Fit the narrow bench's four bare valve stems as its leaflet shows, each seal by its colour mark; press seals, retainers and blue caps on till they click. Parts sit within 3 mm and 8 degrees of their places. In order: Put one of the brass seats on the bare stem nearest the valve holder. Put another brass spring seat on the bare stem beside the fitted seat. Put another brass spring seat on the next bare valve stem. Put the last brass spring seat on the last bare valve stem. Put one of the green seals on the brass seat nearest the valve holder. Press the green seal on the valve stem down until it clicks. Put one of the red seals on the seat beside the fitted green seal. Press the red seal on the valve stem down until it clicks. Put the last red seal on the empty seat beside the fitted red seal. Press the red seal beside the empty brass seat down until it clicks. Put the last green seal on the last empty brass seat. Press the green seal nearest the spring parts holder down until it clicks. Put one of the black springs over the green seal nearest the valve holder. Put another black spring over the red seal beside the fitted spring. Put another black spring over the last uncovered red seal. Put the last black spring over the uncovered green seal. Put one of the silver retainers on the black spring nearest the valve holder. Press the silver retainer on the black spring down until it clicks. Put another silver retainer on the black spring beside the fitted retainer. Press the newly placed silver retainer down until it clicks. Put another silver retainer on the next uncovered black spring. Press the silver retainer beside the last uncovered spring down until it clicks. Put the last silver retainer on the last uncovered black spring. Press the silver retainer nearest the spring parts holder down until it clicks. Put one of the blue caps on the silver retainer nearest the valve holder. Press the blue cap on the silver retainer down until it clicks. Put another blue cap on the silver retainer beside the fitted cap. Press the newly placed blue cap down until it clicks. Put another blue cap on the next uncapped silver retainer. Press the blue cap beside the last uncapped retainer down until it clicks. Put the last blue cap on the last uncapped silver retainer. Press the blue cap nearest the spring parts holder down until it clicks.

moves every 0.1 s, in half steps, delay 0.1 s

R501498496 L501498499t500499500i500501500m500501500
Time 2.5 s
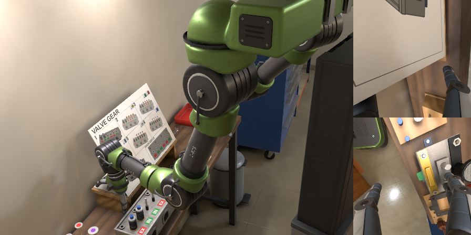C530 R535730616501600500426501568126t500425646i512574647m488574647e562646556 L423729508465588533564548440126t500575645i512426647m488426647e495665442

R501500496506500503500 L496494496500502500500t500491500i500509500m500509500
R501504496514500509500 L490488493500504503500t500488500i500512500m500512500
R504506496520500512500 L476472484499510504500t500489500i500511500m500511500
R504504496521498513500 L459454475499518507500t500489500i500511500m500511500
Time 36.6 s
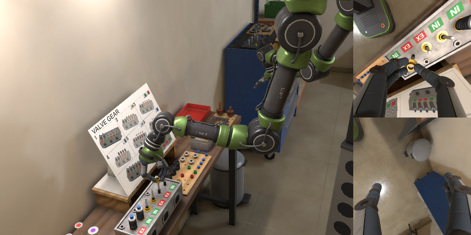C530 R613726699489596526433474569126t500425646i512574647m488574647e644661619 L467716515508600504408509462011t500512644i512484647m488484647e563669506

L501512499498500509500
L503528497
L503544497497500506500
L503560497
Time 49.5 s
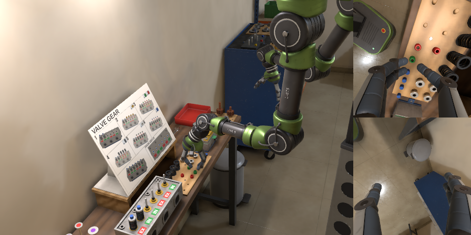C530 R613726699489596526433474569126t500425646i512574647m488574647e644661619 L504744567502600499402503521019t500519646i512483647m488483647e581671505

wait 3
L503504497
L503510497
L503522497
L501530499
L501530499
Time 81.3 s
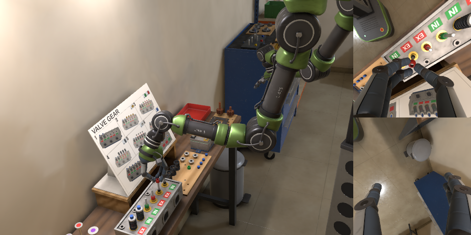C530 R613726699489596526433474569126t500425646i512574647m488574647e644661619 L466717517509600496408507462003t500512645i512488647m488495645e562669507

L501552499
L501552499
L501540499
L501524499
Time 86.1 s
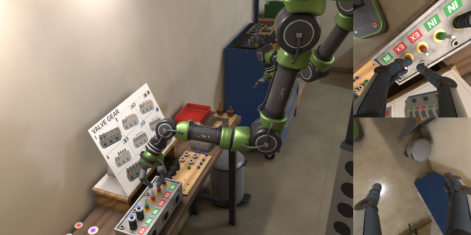C530 R613726699489596526433474569126t500425646i512574647m488574647e644661619 L465720515500600500407500462013t500518645i512493646m488484647e566670506

L510478509i500492500
Li500494501
Li500496501
hold
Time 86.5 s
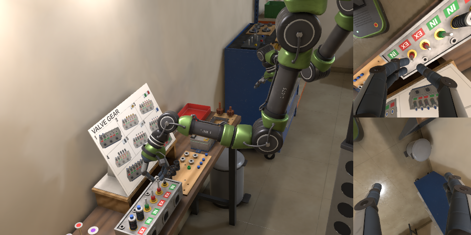C530 R613726699489596526433474570126t500425646i512574647m488574647e644661619 L466716517500600500407500462017t500518645i512486646m488483647e567670506

hold
Li500499500
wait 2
L504492504500498500500t500498499i500502499m500503499
L507486510500496500500t500495498i500504499m500505498
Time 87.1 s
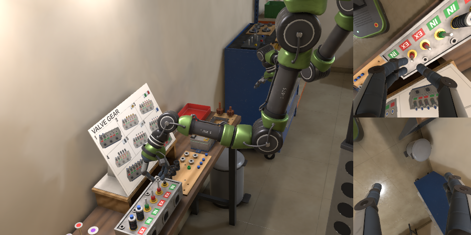C530 R613726699489596526433474569126t500425646i512574647m488574647e644661619 L466716517500600500407500462018t500518645i512483647m488483647e567670506

L517484529500490500500t500499500i500501500m500502499
L529490551500480500500t500497499i500502499m500503499
L544498582501470499500t500497500i500502500
L555506603501462499500t500501501i500499501m500498501
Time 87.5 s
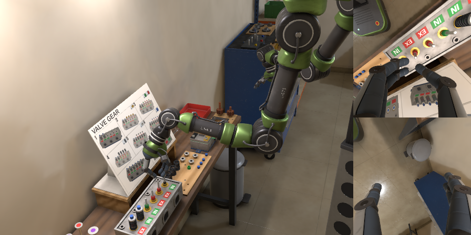C530 R613726699489596526433474569126t500425646i512574647m488574647e644661619 L468714521500600500409500458012t500515644i512485646m488486646e567670507

L561516616501458499500
L564530622501456499500t500503501
L563546621501456499500
L561558616501456499500
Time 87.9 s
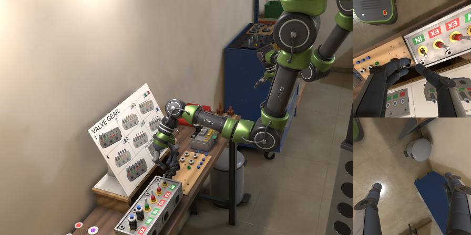C530 R613726699489596526433474569126t500425646i512574647m488574647e644661619 L477716538501600500420501440014t500516645i512485647m488485646e568670510

L558570614501458499500
L558576611501458499500
L557578610503460500500
L557578604503460500500
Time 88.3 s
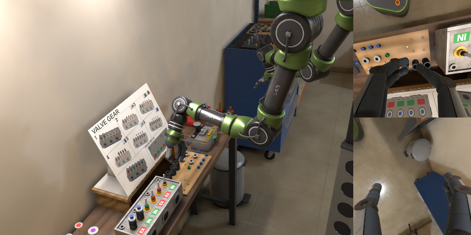C530 R613726699489596526433474569126t500425646i512574647m488574647e644661619 L486726556501600501436501423015t500516645i512485647m488485647e566669516

L550572593503464500500
L543564578500470500500
L529554551500480500500
L518542528
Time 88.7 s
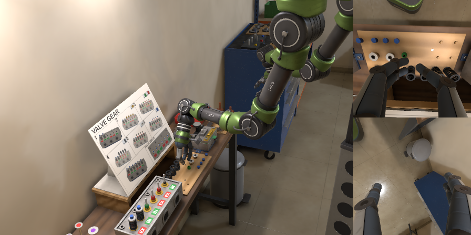C530 R613727699489596526433474569126t500425646i512574647m488574647e644661619 L494738571501600502452502412015t500516645i512485647m488485647e562666525

L507526510
hold
hold
L501502499501500499500
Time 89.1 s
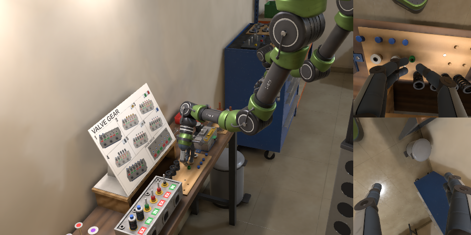C530 R613727699489596526433474569126t500425646i512574647m488574647e644661619 L496743575501600502456502410015t500516645i512485647m488485647e560665528

L501500499
hold
hold
L501504499
L501510499
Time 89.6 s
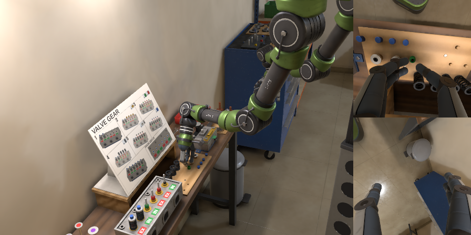C530 R613727699489596526433474569126t500425646i512574647m488574647e644661619 L496743575501600502456502410015t500516645i512485647m488485647e560665528

L501522499
L501530499
L501530499
L501526499
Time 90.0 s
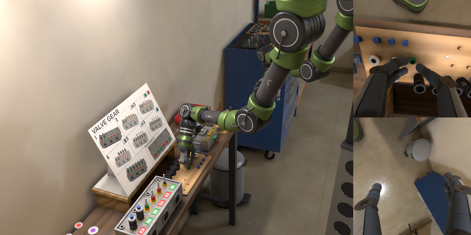C530 R613726699489596526433473569126t500425646i512574647m488574647e644661619 L496746575501600502456502410015t500516645i512485647m488485647e559665529

hold
hold
hold
hold
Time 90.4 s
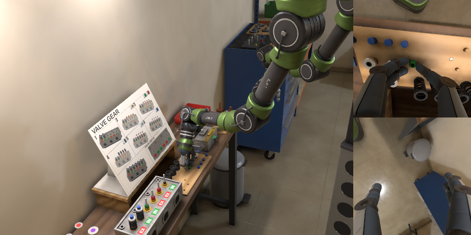C530 R613726699489596526433473569126t500425646i512574647m488574647e644661619 L496749575501600502456502410014t500516645i512485647m488485647e558664530

Lt500497500i500505500m500504500
Lt500496500m500505500
Li500506500m500505500
Lt500501500i500501500m500505500
Lt500501500m500505500
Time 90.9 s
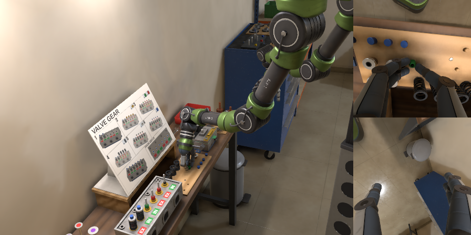C530 R613727699489596526433473569126t500425646i512574647m488574647e644661619 L496749575501600502456502410009t500514645i512488647m488489647e558664530

Lm500505500
Lt500499500i500502499m500501500
Lt500496499i500505499m500502499
Lt500495498i500506498m500502498
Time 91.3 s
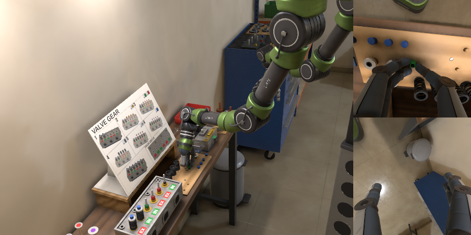C530 R613727699489596526433474569126t500425646i512574647m488574647e644661619 L496749575501600502456502410007t500515645i512488647m488493647e558664530

L501490496t500494498
L500478492500502500500i500506498
L488462475500510500500t500496499
L477450454499520499500
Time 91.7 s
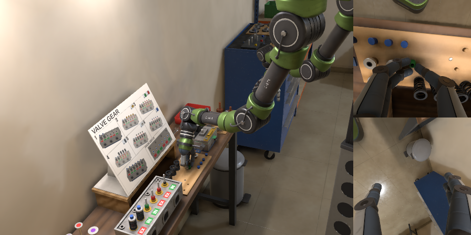C530 R613727699489596526433474569126t500425646i512574647m488574647e644661619 L496748575501600502456502410004t500513645i512489647m488495645e559664529

L463440428500532497500
L452432407498540496500
L448426392498546496500
L444422386497548494500
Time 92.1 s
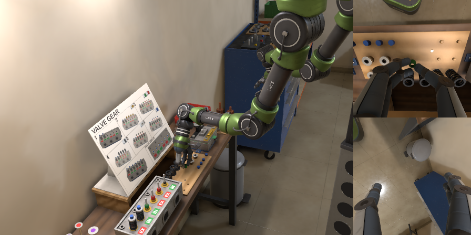C530 R613727699489596526433474569126t500425646i512574647m488574647e644661619 L491740567503600502444503417004t500513645i512489647m488496645e562667522

L442422383497550494500
L442422383497550494500
L442422383497552494500
L444424386498550496500
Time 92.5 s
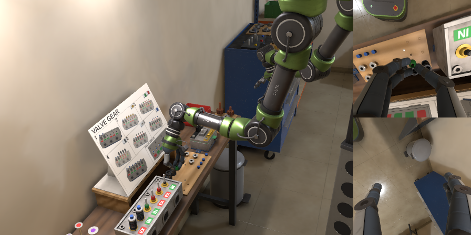C530 R613726699489596526433474569126t500425646i512574647m488574647e644661619 L482728549507600500425505434004t500513645i512489647m488496645e565669514

L449430396497546497500
L457442411497538497500
L469464436499528499500
L481486458499518499500
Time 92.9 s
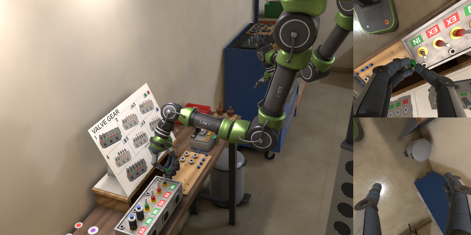C530 R613726699489596526433473569126t500425646i512574647m488574647e644661619 L474717533509600497411506455004t500513645i512489647m488496645e565669510

L491498478
hold
hold
hold
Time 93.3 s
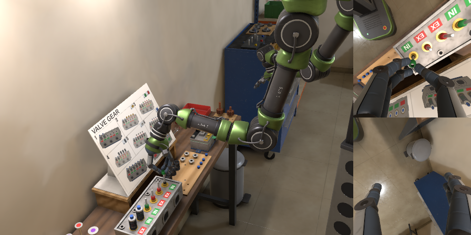C530 R613726699489596526433474569126t500425646i512574647m488574647e644661619 L472716528509599496408507462004t500513645i512489647m488496645e564669509

hold
L503502500500500506500
L504508498502500510500
L506516500
L504528498502500507500
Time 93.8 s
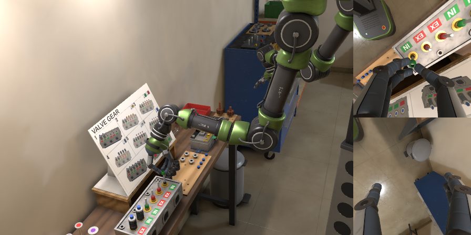C530 R613726699489596526433474569126t500425646i512574647m488574647e644661619 L471716528507600496408505462004t500513645i512489647m488496645e565670509

L503542500
L501554499501500501500
L501552499
L501542499
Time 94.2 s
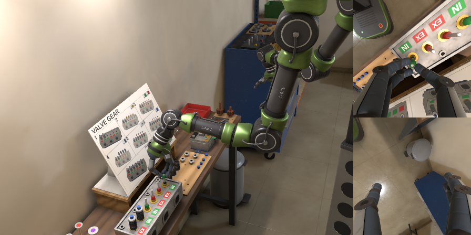C530 R613726699489596526433474569126t500425646i512574647m488574647e644661619 L472722528504600496408503462004t500513645i512489647m488496645e567670508

L501526499
hold
hold
hold
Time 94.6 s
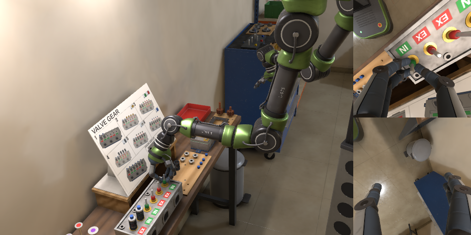C530 R613726699489596526433474569126t500425646i512574647m488574647e644661619 L472727528504600497407503462004t500513645i512489647m488496645e568670508

hold
Lt500498500i500503499
Lt500499500i500501500
Lt500502500i500498500m500498500
Lt500503500i500497500m500497500
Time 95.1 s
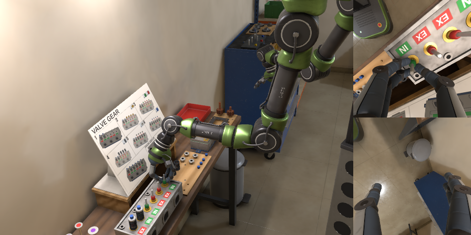C530 R613726699489596526433474569126t500425646i512574647m488574647e644661619 L472728528504600497407503462005t500513645i512488647m488496645e568670508

Lt500504499i500496499m500495500
Lt500504500i500496500
Lt500502500i500496500m500492501
Li500498500m500493502
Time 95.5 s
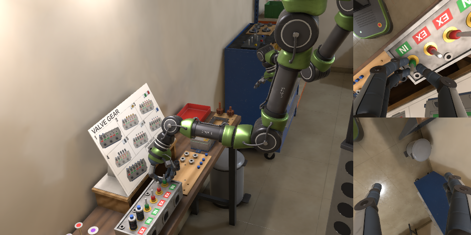C530 R613726699489596526433474569126t500425646i512574647m488574647e644661619 L472728528504600497407503462012t500517645i512484647m488492645e568670508

L501494496501500501500m500494501
L500486492503500506500m500496501
L494480486505500507500
L484478482505500507500
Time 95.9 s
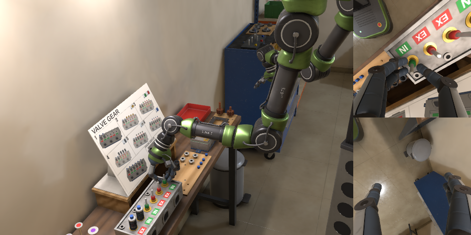C530 R613726699489596526433474569126t500425646i512574647m488574647e644661619 L472727528504600497407502462017t500518645i512483647m488485646e568670508

L478486482503500506500
L481502485
L487516491
L494526495501500501500
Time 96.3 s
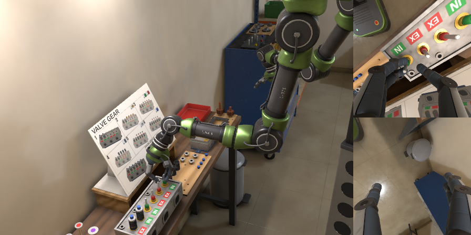C530 R613726699489596526433474569126t500425646i512574647m488574647e644661619 L469725525500600499407500462018t500518645i512483647m488484646e568670507

L496532496i500503499
L497536497
L497538497i500505500
Li500506500m500500501
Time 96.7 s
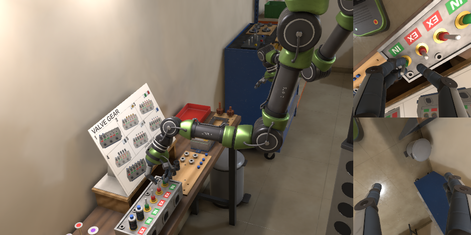C530 R614727699488596526433473570126t500425646i512574647m488574647e644661619 L469726525500600500407500462020t500518645i512479646m488483646e567670507

Li500507501
Lm500499502
Li500508501
hold
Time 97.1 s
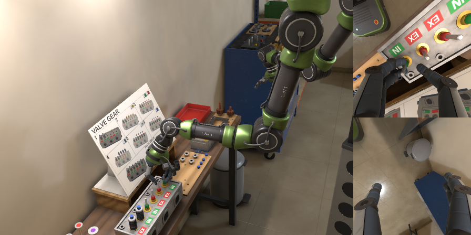C530 R614727699488596526433473569126t500425646i512574647m488574647e644661619 L469727525501600500407501463019t500518645i512480645m488484645e566670508

Li500509501m500498502
Li500510502m500498503
Li500511501
L496530496
L496522496i500512500
L497512497i500512500
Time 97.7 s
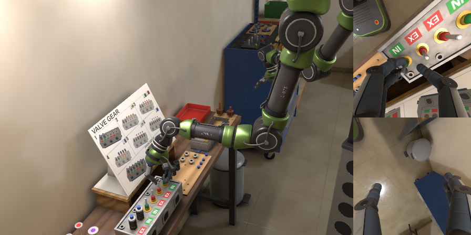C530 R614726699488596526433473569126t500425646i512574647m488574647e644661619 L469726525501600500407501463019t500518645i512480647m488484646e566670508

L500502497i500513500m500497502
L506490500
L510478501i500514498
L513462504
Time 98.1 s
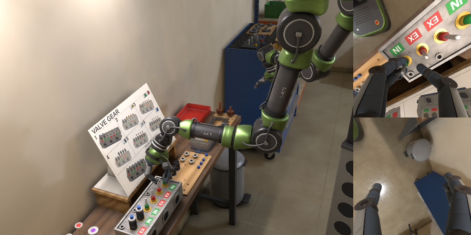C530 R613727699489596526433474569126t500425646i512574647m488574647e644661619 L469726525502600500407501462019t500518645i512481649m488483648e567670507

L514446508i500511496m500499500
L516446509i500500498m500501499
L516454512i500495499m500501498
L512470511i500492500
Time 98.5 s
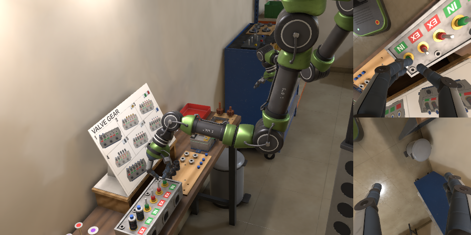C530 R613726699489596526433474569126t500425646i512574647m488574647e644661619 L470719526500600500407500462013t500518645i512493646m488482648e569670507

L507484507i500493500
Li500494501
hold
hold
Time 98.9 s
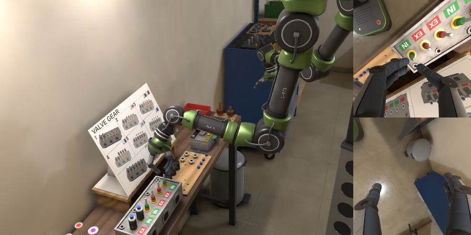C530 R613726699489596526433474570126t500425646i512574647m488574647e644661619 L472716528500600500407500462017t500518645i512485646m488483647e570670507

hold
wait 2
L503494506t500505500i500495500m500496500
L506492514
L510500536500498500500i500496500
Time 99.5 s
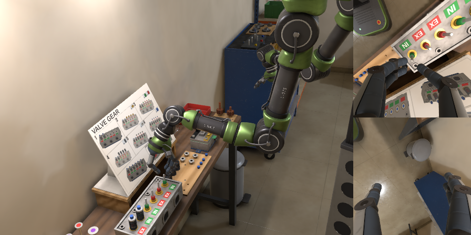C530 R613726699489596526433474569126t500425646i512574647m488574647e644661619 L472715528500600500407500462022t500520645i512481647m488481647e570670507

L517514559500496500500
L522532588501494499500
L529546611501494499500
L532554628501492499500
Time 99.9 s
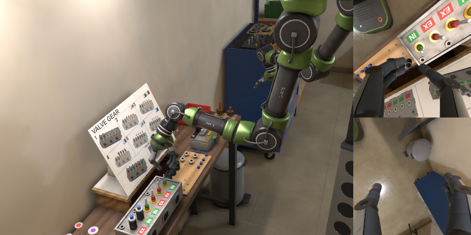C530 R613726699489596526433473569126t500425646i512574647m488574647e644661619 L474718538500600500408500460027t500523645i512479647m488479647e569670509

L535556636501492499500
L534556637501492499500
L535556633501492499500
L533552620501492499500
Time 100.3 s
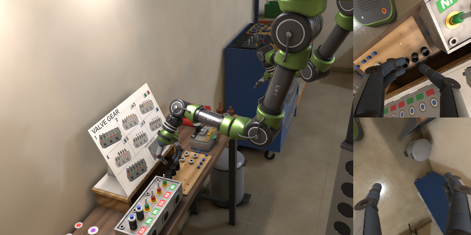C530 R613726699489596526433474569126t500425646i512574647m488574647e644661619 L479727559501600500410501456027t500523645i512479647m488479647e565669515

L527548601501492499500
L518544569
L511538538
L508526515
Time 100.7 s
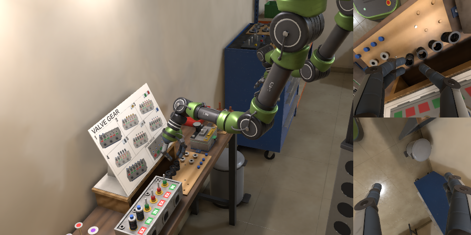C530 R613727699489596526433474569126t500425646i512574647m488574647e644661619 L483734574502600500412502453027t500523645i512479647m488479647e561666523

hold
hold
hold
hold
hold
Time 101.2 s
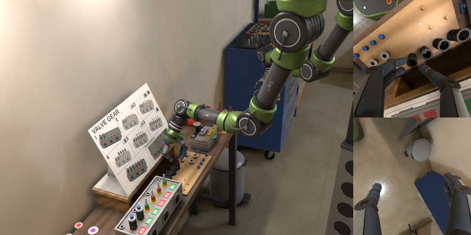C530 R613726699489596526433474569126t500425646i512574647m488574647e644661619 L483737575502600501412502453027t500523645i512479647m488479647e560666525

hold
L501504499
L501512499
L501524499
L501530499
L501532499
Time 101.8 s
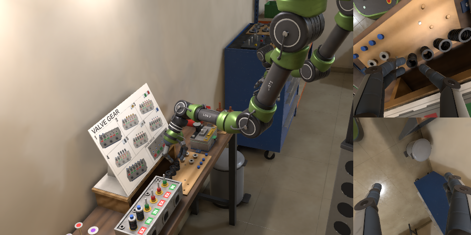C530 R613726699489596526433473569126t500425646i512574647m488574647e644661619 L483738576502600501412502453027t500523645i512479647m488479647e560666525

L501524499
L501516499
hold
hold
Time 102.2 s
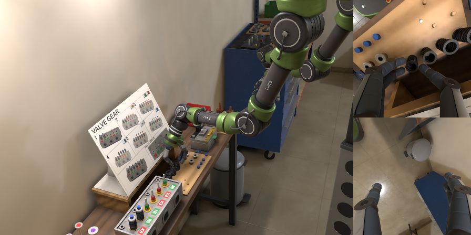C530 R613727699489596526433474569126t500425646i512574647m488574647e644661619 L483743576502600500412502453027t500523645i512479647m488479647e559665526

hold
hold
Lt500496500i500505500m500505500
hold
Li500505500m500505500
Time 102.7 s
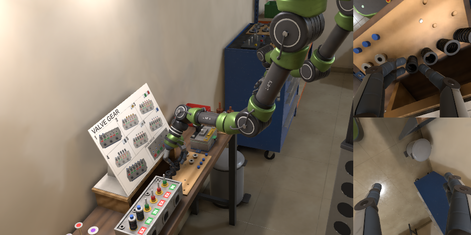C530 R613727699489596526433474569126t500425646i512574647m488574647e644661619 L483743576502600501412502453024t500521645i512480647m488480647e559665526

Lt500501500i500505500m500505500
Lt500498499i500502499m500502499
Lt500492498i500505498m500505498
Lt500486495i500507497m500507497
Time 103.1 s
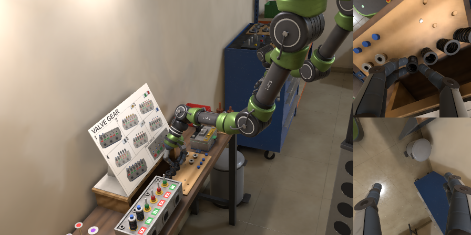C530 R613727699489596526433474569126t500425646i512574647m488574647e644661619 L483743576502600501412502453021t500521645i512483647m488484647e559665526

Li500508497m500508497
L500492497t500488496i500510497m500509497
L501480499
L500458497
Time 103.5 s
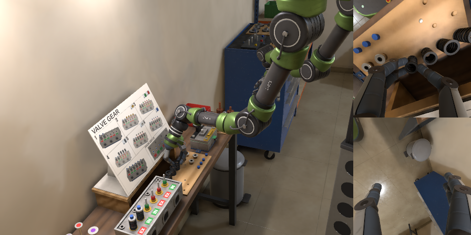C530 R613727699489596526433474569126t500425646i512574647m488574647e644661619 L483743576502600501412502453018t500518644i512483647m488484646e559665526

L501430496i500510496
L498402485
L492380468
L483376441501502499500
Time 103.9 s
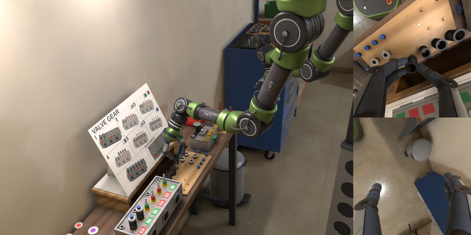C530 R613727699489596526433474569126t500425646i512574647m488574647e644661619 L483732575502600501412502453018t500518645i512483646m488484646e560666524

L472390412501504499500
L464412385500506500500
L458434369
L455452357497506500500
